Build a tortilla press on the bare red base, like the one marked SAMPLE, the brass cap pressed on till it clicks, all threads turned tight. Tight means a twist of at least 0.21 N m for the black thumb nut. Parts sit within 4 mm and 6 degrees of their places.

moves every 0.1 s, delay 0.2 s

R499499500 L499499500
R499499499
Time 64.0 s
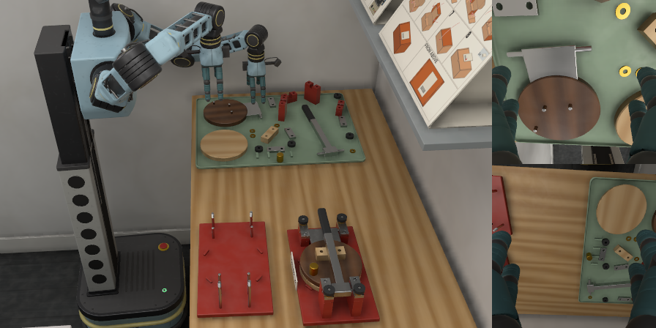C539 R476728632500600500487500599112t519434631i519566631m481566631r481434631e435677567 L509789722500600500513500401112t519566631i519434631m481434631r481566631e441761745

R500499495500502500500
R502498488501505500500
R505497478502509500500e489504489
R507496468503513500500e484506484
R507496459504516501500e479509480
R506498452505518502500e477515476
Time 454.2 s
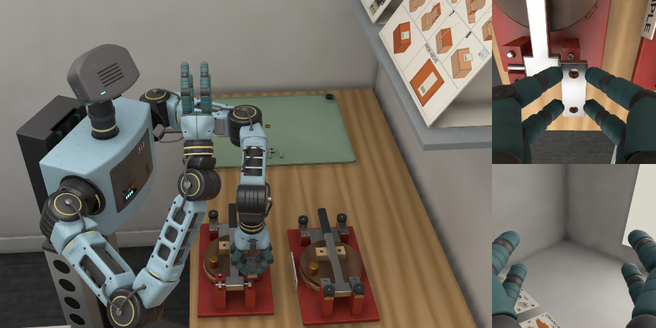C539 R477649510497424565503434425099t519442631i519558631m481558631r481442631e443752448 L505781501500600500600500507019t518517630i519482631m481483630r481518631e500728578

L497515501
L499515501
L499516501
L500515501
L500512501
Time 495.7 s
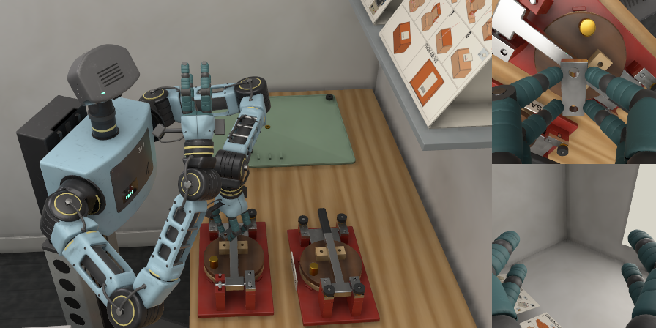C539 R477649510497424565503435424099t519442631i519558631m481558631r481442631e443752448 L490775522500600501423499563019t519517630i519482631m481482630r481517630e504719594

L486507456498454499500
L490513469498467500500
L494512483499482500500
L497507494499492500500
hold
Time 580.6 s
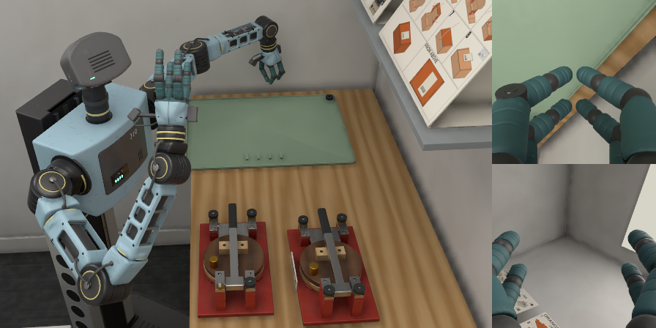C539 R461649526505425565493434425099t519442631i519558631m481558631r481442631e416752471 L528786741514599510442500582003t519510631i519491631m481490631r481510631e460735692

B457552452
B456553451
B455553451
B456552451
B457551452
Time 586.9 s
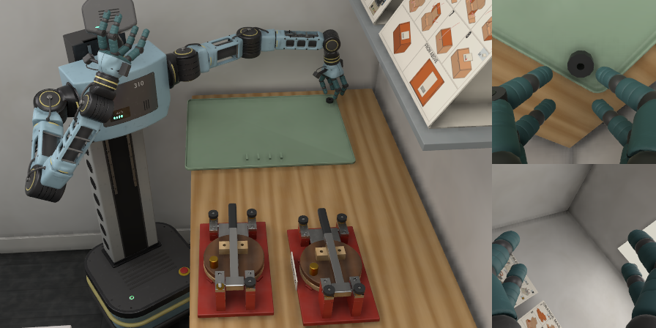C539 R426663594535425556459434436099t519442631i519558631m481558631r481442631e362766562 L585806748513599501430508571039t519527631i519473631m481473631r481527631e502748738

L493494499494446504500
L494493500495446504500
L494493500496446504500
L494494499497445504500
L494494499498445504500
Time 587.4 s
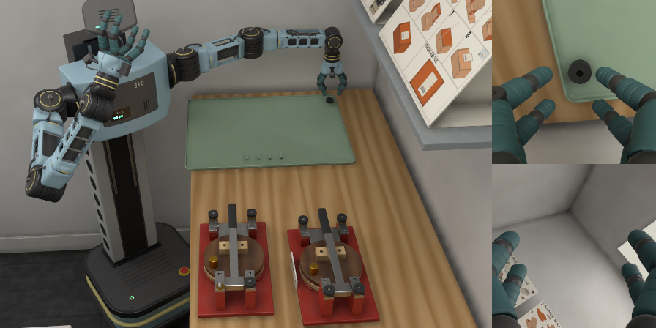C539 R426663594535425556459434436099t519442631i519558631m481558631r481442631e362766562 L583803747506600500400506495039t519527631i519472631m481473631r481527631e504747735

L494494499498445504500
L494494499499446504500
L494494499499446505500
L494494500500446505500
L494494499501445505500
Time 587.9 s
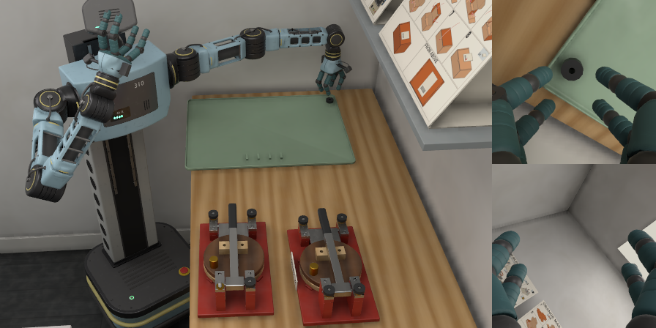C539 R426663594535425556459434436099t519442631i519558631m481558631r481442631e362766562 L581801747500600499437499422039t519527631i519472631m481473631r481527631e506746732

L493493499502445505500
L493494499502447505500
L494499499502456504500
L495505500502467503500
L497505500501480502500
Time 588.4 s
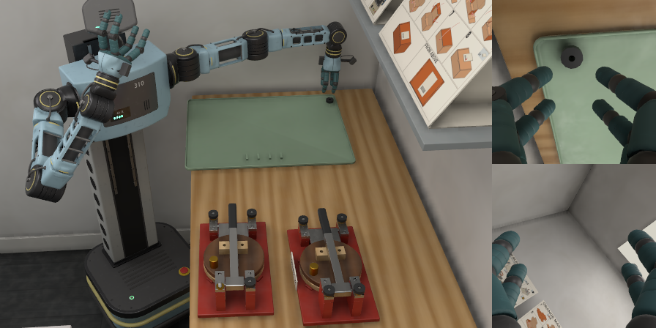C539 R426663594535425556459434436099t519442631i519558631m481558631r481442631e362766562 L578799747494600497515498401039t519527631i519472631m481473631r481527631e508746729

hold
L498500500
hold
hold
L498511498
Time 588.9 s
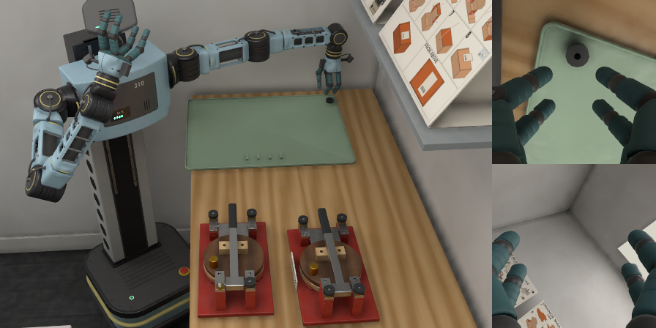C539 R427663594535425556459434436099t519442631i519558631m481558631r481442631e362766562 L578800746492600497538500407039t519527631i519472631m481473631r481527631e508746728

L497523496
L497530496501500499500
L497528498
L497522499
L497515500t500495500i500505500m500505500r500495500
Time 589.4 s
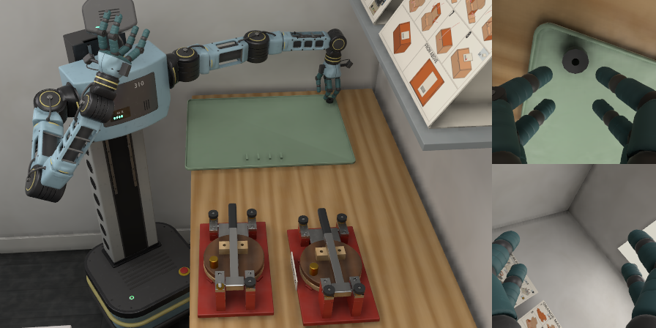C539 R427663594535425556460434436099t519442631i519558631m481558631r481442631e362766562 L578808745492600498537501407039t519527631i519472631m481473631r481527631e507748730

L498508500
Lt500495500m500505500r500495500
Lt500495500i500504500m500505500r500495500
Lt500495500i500504500m500505500r500495500
Lt500495500i500504500m500505500r500495500
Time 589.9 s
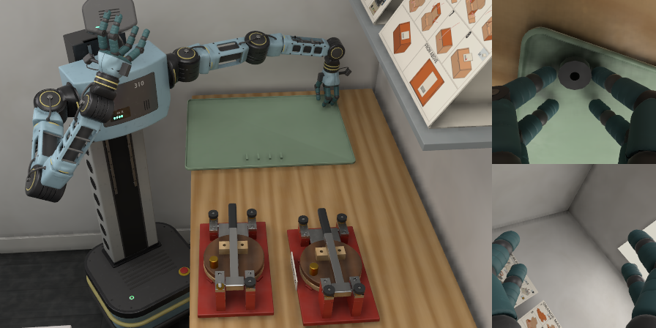C539 R426663594535425556459434436099t519442631i519558631m481558631r481442631e362766562 L577814745492600498537501407029t519522631i519477631m481478631r481523631e507749729

Lt500501500i500499500m500505500r500495500
Lt500501500m500505500r500495500
Lm500505500r500495500
Lm500505500r500495500
Lm500505500r500495500
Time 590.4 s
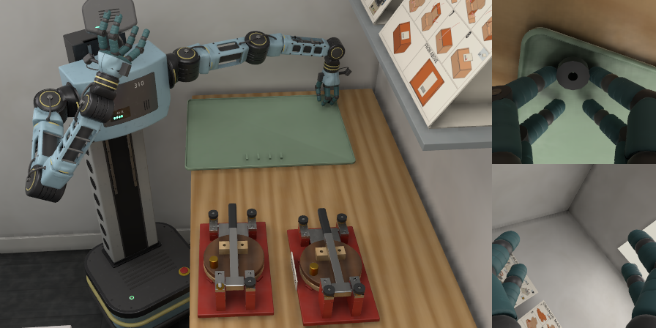C539 R426663594535425556459434436099t519442631i519558631m481558631r481442631e362766562 L577814745493600497537500407028t518521631i519477631m481485631r481515631e507749729

Lm500505500r500495500
Lm500505500r500495500
Lm500505500r500495500
Lm500505500r500495500
Lt500491497i500513497m500510495r500489495
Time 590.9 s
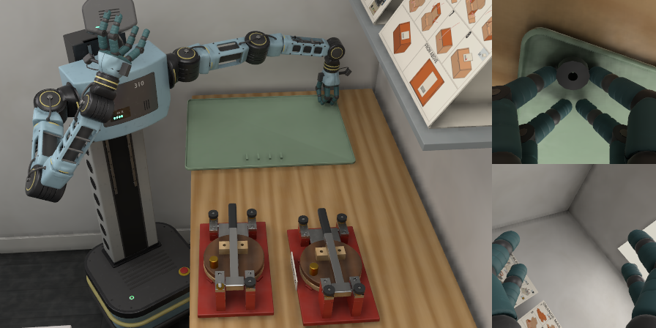C539 R426663594535425556459434436099t519442631i519558631m481558631r481442631e362766562 L578814745493600497537500407028t518521631i519477631m481492631r481508631e507749729

Lt500494500i500505500m500503500r500497500
Lt500497499i500504499m500506498r500494497
Lt500489496i500517494m500518491r500482491
Lt500481491i500530486m500528481r500471481
Lt500479490i500533483m500531478r500468478
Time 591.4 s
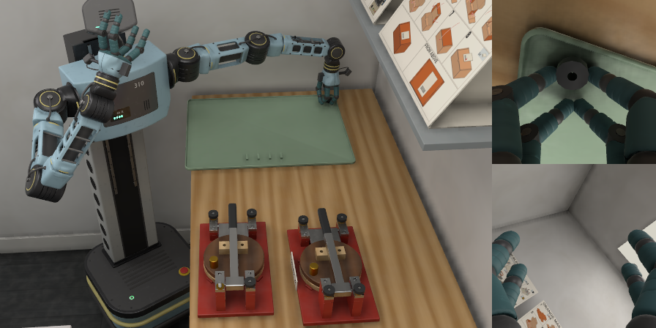C539 R426663594535425556459434436099t519442631i519558631m481558631r481442631e362766562 L578814745493600497537500407024t519518631i519478631m481494632r481506632e507749729

L496495497500501500500i500534483m500531478
L494490492500503500500r500468478
L485487478500507500500
L475485463499512499500
L466483448499517499500
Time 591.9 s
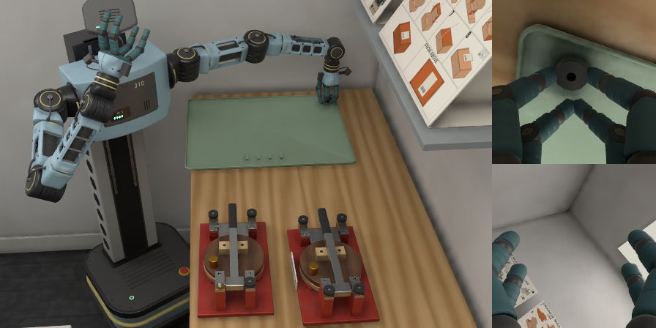C539 R427663594535425556459434436099t519442631i519558631m481558631r481442631e362766562 L577812743492600498535501406022t519516630i519479631m481495631r481505631e504747734

L461482440499520499500e473495529
L459482435499521499500e481497519
L458482433499522499500e488501512
L458482433499522500500
L458482434499522500500
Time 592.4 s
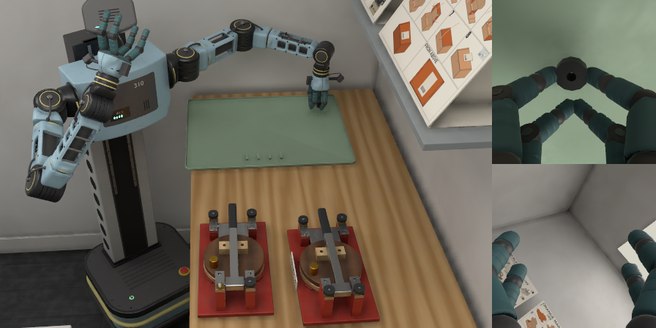C539 R426663594535425556459434436099t519442631i519558631m481558631r481442631e362766562 L562805719495600500509500400022t519516630i519479631m481495631r481505631e493744747

L458482434499522501500
L458482434499522501500
L458483434499522501500
L458483434499521500500
L458483433500521500500
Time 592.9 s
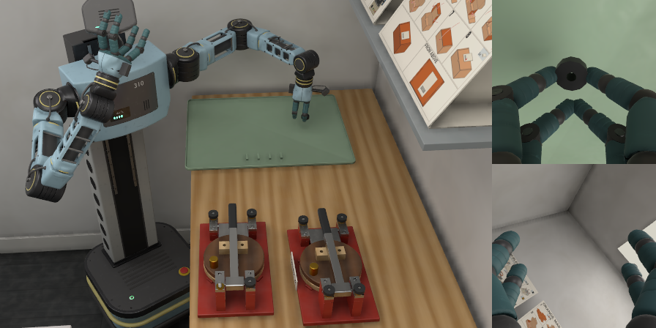C539 R426663594535425556459434436099t519442631i519558631m481558631r481442631e362766562 L545797690496600502476500403022t519516630i519479631m481495631r481505631e496744744

L458483433500522501500
L458483433500522501500
L458483434500522501500
L458482434500522501500
Re500500500 L458482434500522501500e525500438
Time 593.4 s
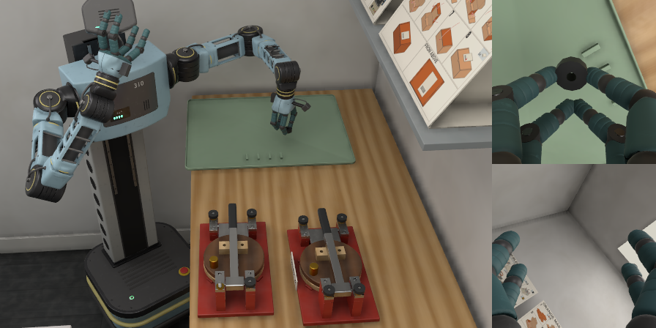C539 R426663594535425556459434436099t519442631i519558631m481558631r481442631e362766562 L528790661497600504446501416021t519516630i519479631m481495631r481505631e508745729

L458482434500521501500e520496434
L458482434500521500500
L458482434500521500500
L458482434500522501500
L458483434500522501500t500481492i500534482e493487425
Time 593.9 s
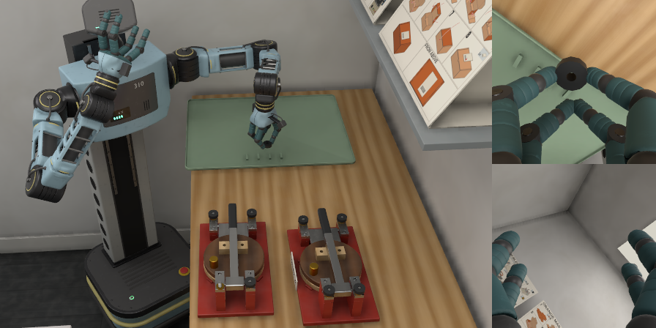C539 R426663594535425556459434436099t519442631i519558631m481558631r481442631e362766562 L510782631498600505422502438021t519516630i519479631m481495631r481505631e516744699

L458483434500522501500e485479427
L458483435500522501500e477472430
L458482435500521501500e470476433
L459482435499521501500e462481432
L460484437499521501500e456486437
